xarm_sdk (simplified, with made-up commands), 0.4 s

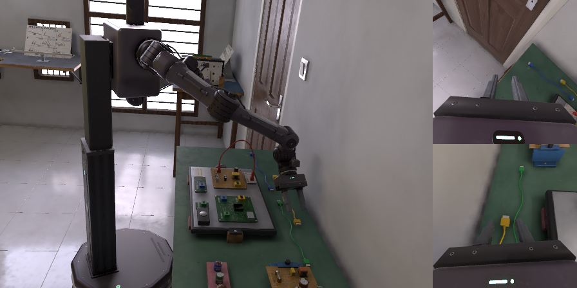R 468 -654 54, -12 -71 -70, -98 18 -1, 45. L 439 45 252, 57 0 -82, 24 -96 17, 30. Base. Camera -361 -1494 768, 45 80 -40, 89 -45 9
right.set_servo_cartesian([468.3, -653.9, 53.6, -178.9, -45.9, -101.4])
right.set_gripper_position(349)
left.set_servo_cartesian([439.4, 44.7, 252.5, 168.1, -33.2, 20.6])
left.set_gripper_position(228)
base.move(0.0, 0.0, 0.0)

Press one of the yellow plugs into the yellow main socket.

right.set_servo_cartesian([468.5, -659.3, 38.6, -179.7, -46.6, -100.8])
left.set_servo_cartesian([439.3, 44.7, 252.6, 168.1, -33.2, 20.6])
